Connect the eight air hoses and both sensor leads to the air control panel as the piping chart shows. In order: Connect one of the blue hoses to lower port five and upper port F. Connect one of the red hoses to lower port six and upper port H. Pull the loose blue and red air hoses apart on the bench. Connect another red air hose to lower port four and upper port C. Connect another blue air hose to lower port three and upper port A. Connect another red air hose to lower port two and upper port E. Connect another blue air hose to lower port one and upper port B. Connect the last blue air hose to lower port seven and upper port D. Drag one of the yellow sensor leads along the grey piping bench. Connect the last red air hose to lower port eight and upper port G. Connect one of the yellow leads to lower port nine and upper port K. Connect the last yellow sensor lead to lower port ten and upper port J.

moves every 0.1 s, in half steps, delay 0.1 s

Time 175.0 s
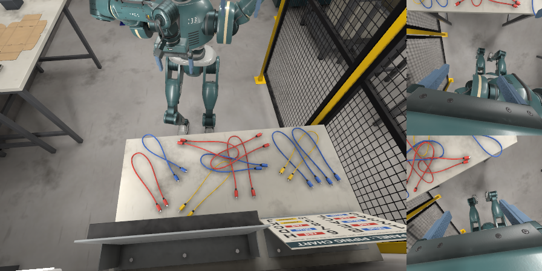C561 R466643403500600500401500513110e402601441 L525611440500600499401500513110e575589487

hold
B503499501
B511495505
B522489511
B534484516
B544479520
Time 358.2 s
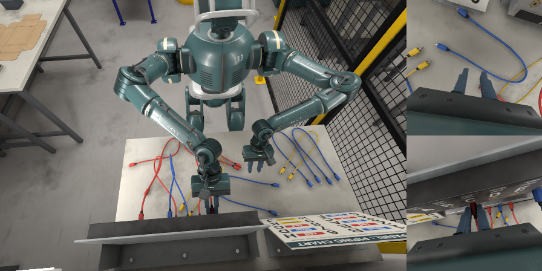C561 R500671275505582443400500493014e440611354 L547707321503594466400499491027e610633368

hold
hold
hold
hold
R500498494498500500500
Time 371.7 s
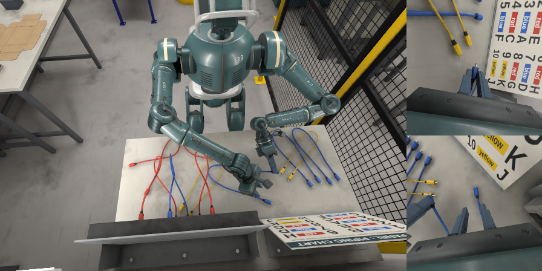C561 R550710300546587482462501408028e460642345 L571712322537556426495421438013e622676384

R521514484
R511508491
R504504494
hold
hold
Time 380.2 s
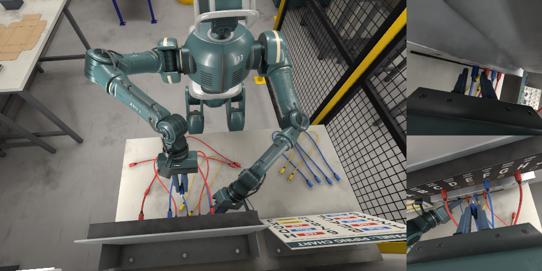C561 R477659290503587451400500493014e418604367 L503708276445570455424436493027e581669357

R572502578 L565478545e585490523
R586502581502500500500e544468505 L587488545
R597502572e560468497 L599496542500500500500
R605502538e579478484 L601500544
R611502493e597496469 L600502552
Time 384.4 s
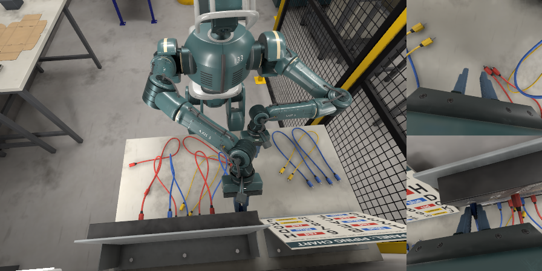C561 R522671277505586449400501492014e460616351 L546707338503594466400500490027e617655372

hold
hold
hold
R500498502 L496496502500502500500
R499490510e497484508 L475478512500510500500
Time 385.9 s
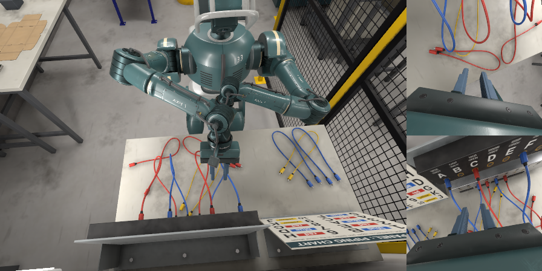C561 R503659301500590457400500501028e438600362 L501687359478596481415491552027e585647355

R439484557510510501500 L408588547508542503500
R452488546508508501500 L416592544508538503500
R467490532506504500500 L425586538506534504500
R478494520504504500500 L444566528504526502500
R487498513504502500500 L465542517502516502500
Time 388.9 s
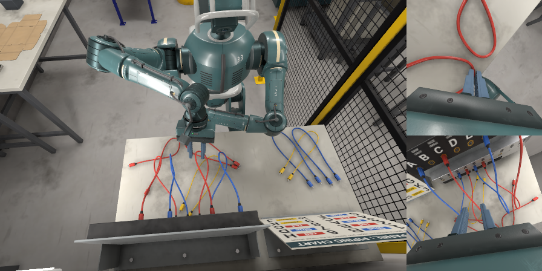C561 R487655316497594466400500508028e422597371 L471724370471596501447483583004e560668356

L520470498498514500500
L546468496498520500500
L573478494500524500500
L587484493500526500500
L591490493500528500500
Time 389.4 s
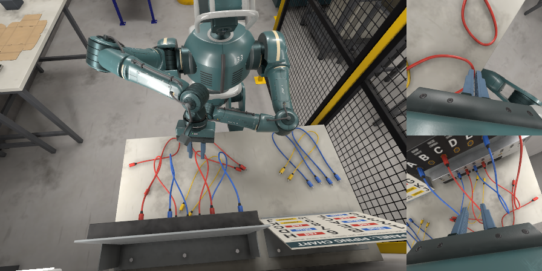C561 R487655316497594466400500508028e422597371 L483718369471596506461483590004e569665355

L591500497498528500500
L592508501498528500500
L592512505500528498500e584492525
L592514505500528498500e582488528
L590516505498526498500
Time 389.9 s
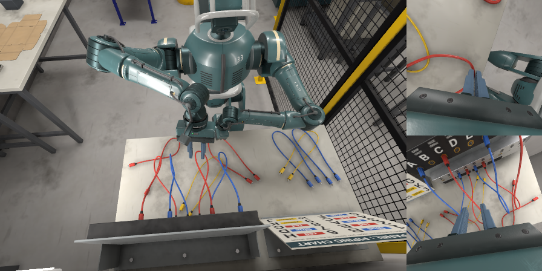C561 R487655316497594466400500508028e422597371 L506719370473595513485483597004e593663359

L586516505498526498500
L572514504500522498500
L554510502500516500523
L530506502500508500500
L510502501
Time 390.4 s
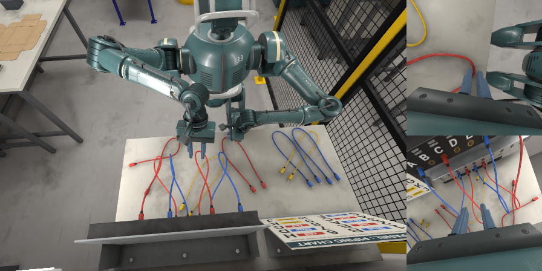C561 R487655316497594466400500508028e422597371 L525722372476595517503483598016e611662368

hold
L500496498
L509470493
L515442489
L521422486500500498500
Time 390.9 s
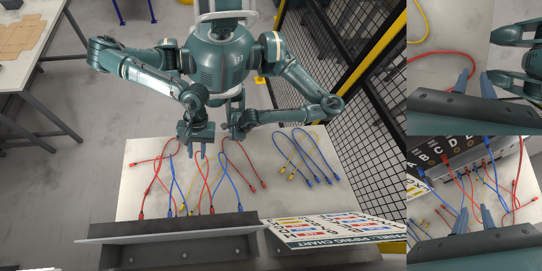C561 R487655316497594466400500508028e422597371 L527718371476595518504483598027e612660369

L521420486
L517434487
L511456493e510468505
L506476494e504478502
L502488496e500490500
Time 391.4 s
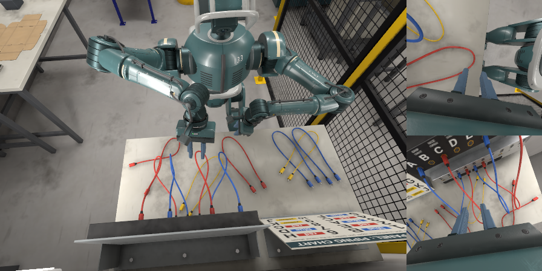C561 R487655316497594466400500508028e422597371 L530701368476596518504483598027e616651371

Re502494502
hold
hold
hold
R514504495502492500500 L505498482498482502500
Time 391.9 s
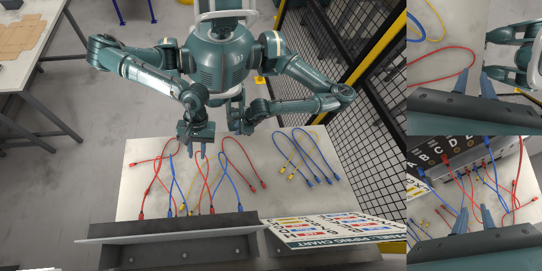C561 R487655316497594466400500508028e422596371 L531701368476595518504482598027e616649371

R531508490504482500500 L513496463496462506500
R547512484504474500500 L520494445495444508500
R554512482504468500500 L523494436493434510500
R560514481506464500500 L525494430491428507500
R564516479506462500500 L525498430491426507500
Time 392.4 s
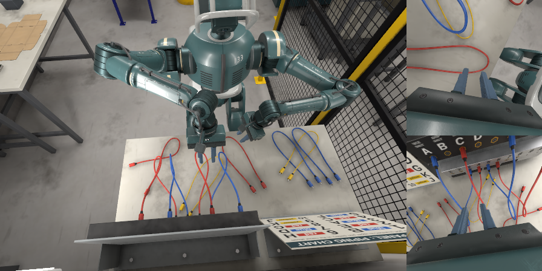C561 R497657313504595469401500488028e427599366 L535700356467595501463486592027e623649377

R566516477506460502500e551522468 L527502430490426505500
R564514477506462502500e552520472 L529508430490426505500
R556512482504466502500 L529514432490426503500
R543510485502474500500 L529520434490426501500
R531508488502480500500 L529526438490426499500
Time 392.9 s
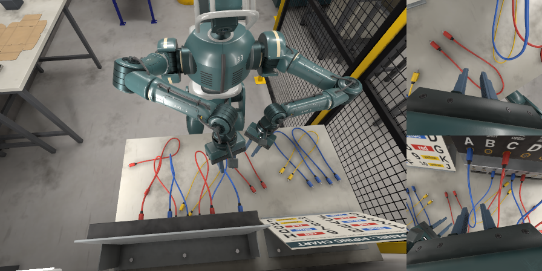C561 R513661308511597477410500456028e440605358 L543702338474592471414492550027e626650381

R521506492502486500500 L531530440490424499500e478512476
R514502495500492500500 L533534442490424497500
R510502497500494500500 L532536444490426495500
R506502498 L530536450492430493500
R504502498 L527534456494438494500
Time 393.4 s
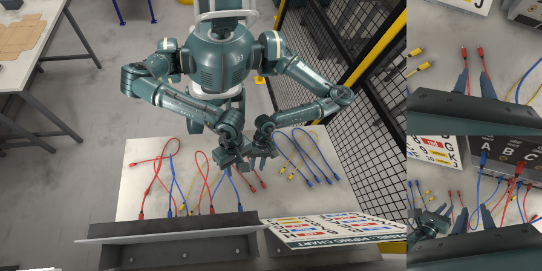C561 R518662306513597479415500447028e445608355 L552710323505589454401497485027e619655374

R502500498500498500500 L519524467494456496500
L512514481496472498500
L507506490498484498500
L504502496500492500500e494498496
L502502498500498500500e498494498
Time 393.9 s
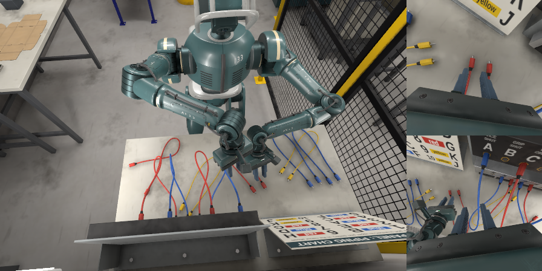C561 R518662306513597480416500446028e445608355 L556715316522586455410500456027e612659368

hold
hold
hold
L508510495500498500500
L517520487
L519528481500498500500
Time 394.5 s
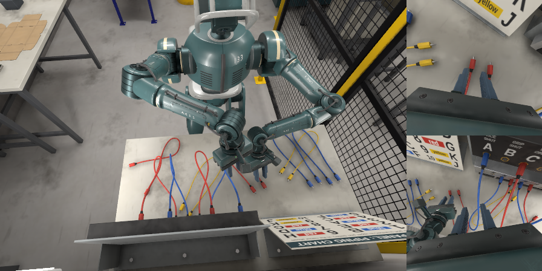C561 R518662306513597479415500447028e445608355 L557716316523586455411500455027e612658368

L516530481500498500500
L511528485
L507524488
L503514492
hold
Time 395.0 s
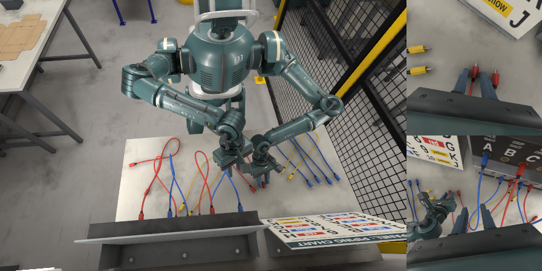C561 R518662306513597480415500447028e445608355 L560723312523587456411500454027e612662369

L500500500
L500500500500500500472
hold
L500500500
hold
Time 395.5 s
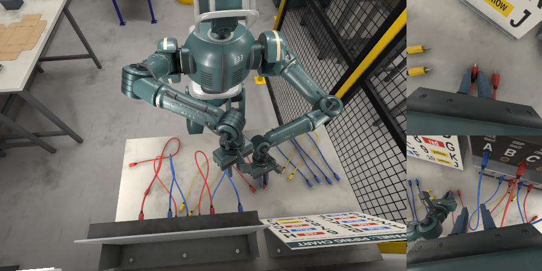C561 R518662306513597480415500447028e445608355 L560723311523587456411500454015e612662369

hold
hold
R504510528 L502474500
R507520559 L506446506498498504500
R515536589500498500500e487482513 L524424528491484517500e546468530
R526550600e499482512 L544426554482466531500e573474562
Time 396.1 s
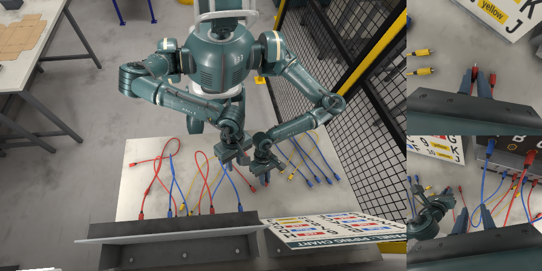C561 R519665313513597479416500447028e444607356 L561716313522586455412497453014e613660370

R547574588e530496498 L563456573473454540500
R563590561502498500500e559516485 L568492577469452542500
R574604528e580538476 L557520563471460534500
R576606498500498500500e586554473 L539526543478472522500
R565606465500498500500e580570472 L522522526487484511500
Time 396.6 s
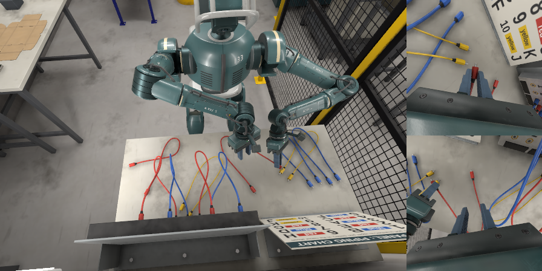C561 R534687330513597480416500445028e453609354 L575711330515578440441459431014e633659392

R555602440e570580475 L513512513494492506500
R540594421e556584480 L506506506498496504500
R529580416498498500500 L502504502500498502500
R515558431
R510536455
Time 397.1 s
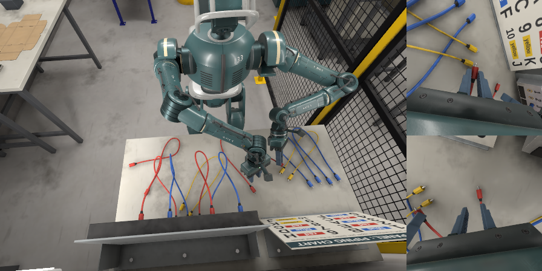C561 R546711314513597481417500444028e471629349 L578713332516576437447453430014e636661398

R504518474
R501508486
hold
hold
hold
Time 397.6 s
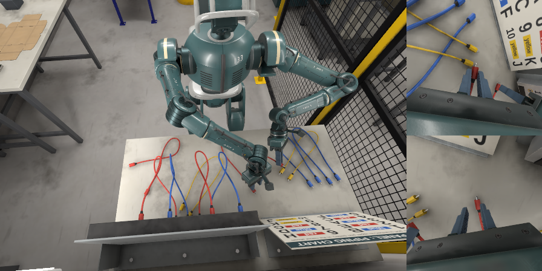C561 R547715309513597480417500444028e474636348 L578713332516576437447453430014e636661398

R494512496500502500500
R488524493500506500500
R489532491500506500500
R493532491
R498530494
R502524494
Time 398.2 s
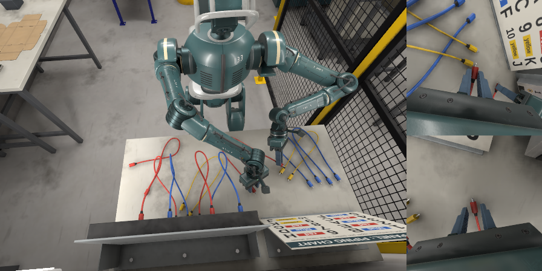C561 R545721307513597480415500447028e474639347 L578713332516576437447453430014e636661398

R502516496
hold
hold
R500502500500502500472
hold
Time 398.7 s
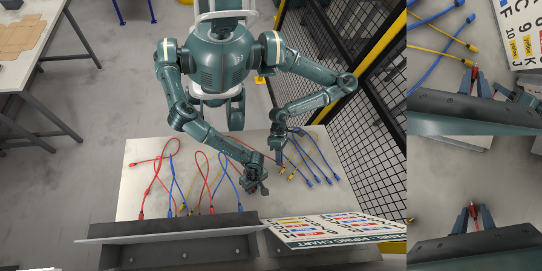C561 R545724306513597480415500447028e475642347 L578713332516576437447453430014e636661398

hold
hold
hold
hold
R500478500e500480502
R498448504e488458503
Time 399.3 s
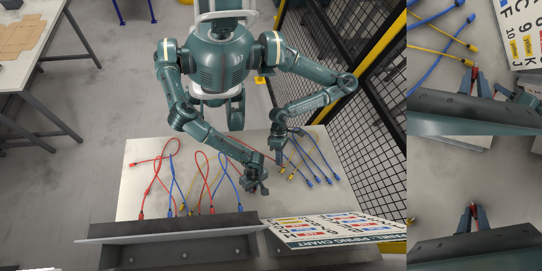C561 R545724307513597480415500447014e475642347 L578713332516576437447453430014e636661398

R488416523500504500500e470430504
R479400544500508500500e457414507 L500498500
R471390560500512500500e451404514 L494490496498504502500
R465390567502514500500e448406522 L489476489496510504500
R455392567502514500500e442410528 L474446476491526507500
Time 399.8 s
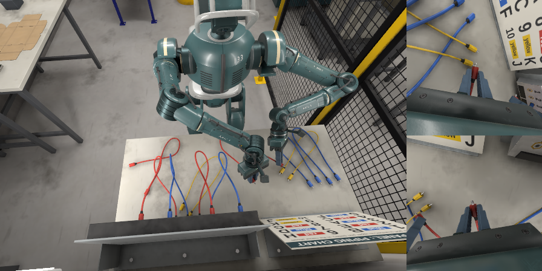C561 R541703314512597478413500452014e467624349 L577712332515576437446452430014e636661398

R445396562502514500500e435418533 L457418463487540511500
R422408550502516500500e419430534 L444398452485552515500
R401424536502516500500e403446535 L436402445484560521500
R382444517502516500500e389464536 L425442434486566525500
R373462502502514500500e387482535 L417492427488566527500
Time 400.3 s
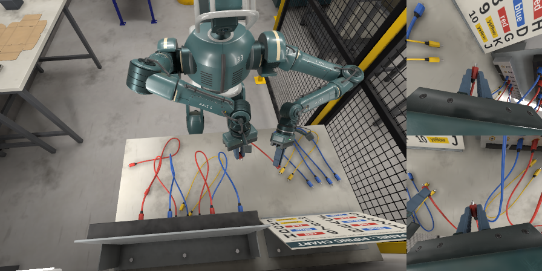C561 R524678328509597477407500464014e448604357 L566693321481569430432439459014e638653401

R379476487502514500500e395496532 L423532428492556525500
R389480479502512502500e409504531 L437552435494544522500
R399480460502512502500e426512526 L443558433497528516500
R405476432500514502500e444516518 L446552422497514508500
R421474404500516500500e474518502 L438542425
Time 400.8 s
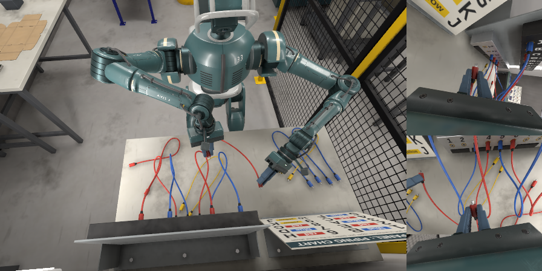C561 R494670324506597476403500475014e422603366 L548699303438556445436424494014e631658388

R445474383500516500500e507518483 L426530440
R466474375500514502500e537518467 L419522458
R476476372498514502500e555520458 L414512467
R483494382498512500500e558526456 L412510475
R489524407498508500500e551534460 L412508477
